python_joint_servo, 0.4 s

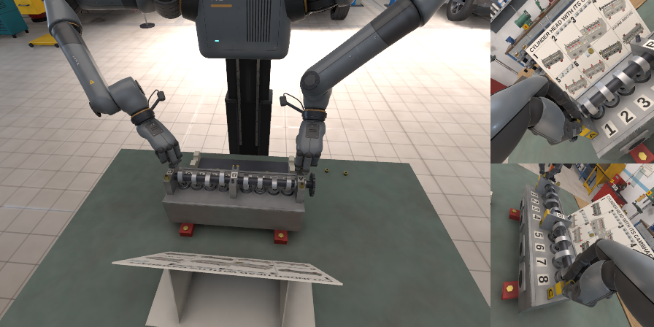R joints 41 93 -79 121 -89 17 156, 388 -197 194, 1 0 -100, 62 79 1, 4, tips 17 37 124, 25 58 124, 6 57 123, -14 43 56. L joints 95 76 -126 137 -158 52 -73, 389 192 198, 0 1 -100, -100 8 0, 4, tips 17 -36 123, 24 -56 125, 6 -56 125, -14 -43 56. Torso joints 829. Base. Camera 912 87 704, -72 -8 -69, -9 100 -2
right.servo_j([0.715, 1.628, -1.370, 2.113, -1.554, 0.290, 2.726])
right.gripper.move(0.004)
right.move_thumb(0.017, 0.037, 0.124)
right.move_index(0.025, 0.058, 0.124)
right.move_middle(0.006, 0.057, 0.123)
right.move_ring(-0.014, 0.043, 0.056)
left.servo_j([1.662, 1.330, -2.198, 2.398, -2.754, 0.901, -1.269])
left.gripper.move(0.004)
left.move_thumb(0.017, -0.036, 0.123)
left.move_index(0.024, -0.056, 0.125)
left.move_middle(0.006, -0.056, 0.125)
left.move_ring(-0.014, -0.043, 0.056)
torso.move(0.829)
base.move(0.000, 0.000, 0.000)

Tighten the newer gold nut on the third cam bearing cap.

right.servo_j([0.701, 1.623, -1.359, 2.100, -1.454, 0.304, 2.586])
right.gripper.move(0.007)
right.move_thumb(0.017, 0.035, 0.124)
right.move_index(0.025, 0.060, 0.124)
right.move_middle(0.006, 0.059, 0.123)
right.move_ring(-0.013, 0.043, 0.057)
left.servo_j([1.648, 1.319, -2.177, 2.399, -2.729, 0.945, -1.232])
left.gripper.move(0.006)
left.move_thumb(0.017, -0.034, 0.123)
left.move_index(0.024, -0.058, 0.125)
left.move_middle(0.006, -0.057, 0.125)
left.move_ring(-0.013, -0.043, 0.056)
